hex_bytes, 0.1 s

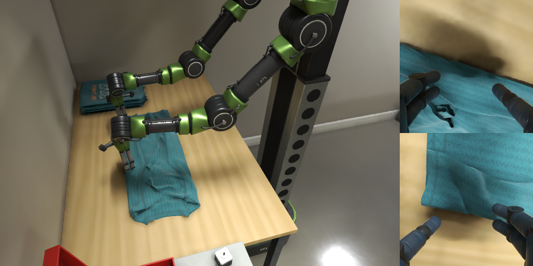R -384 838 1125, 1 100 0, 48 0 -88, 68, tips 0 -43 146, 12 42 147, -12 42 146. L -295 832 814, 0 100 1, -50 0 86, 68, tips 0 43 145, 12 -42 147, -12 -42 147. Base. Camera 1716, 1 64 77, 100 -1 0

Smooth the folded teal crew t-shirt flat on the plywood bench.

8008028378067FD81C76880080080080080080080080080080080085080080080073E800800800800800800800800800800800800
